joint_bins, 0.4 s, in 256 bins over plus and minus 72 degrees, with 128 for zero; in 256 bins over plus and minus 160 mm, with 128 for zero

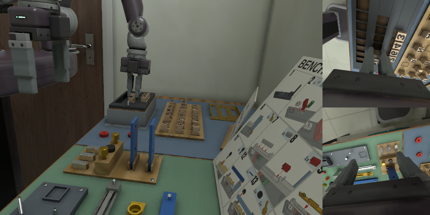R joints 10 -9 21 133 0 35 -10, 280 -226 199, 0 0 -100, -1 100 0, 94. L joints -4 16 31 115 11 21 -95, 349 151 89, -5 -7 -100, 100 1 -5, 16. Torso joints 700. Base. Camera 551 -617 292, -12 95 -30, 99 15 5

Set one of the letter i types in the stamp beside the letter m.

128 128 128 128 128 128 128 255 122 128 129 132 109 118 152 0 128 128 128 128
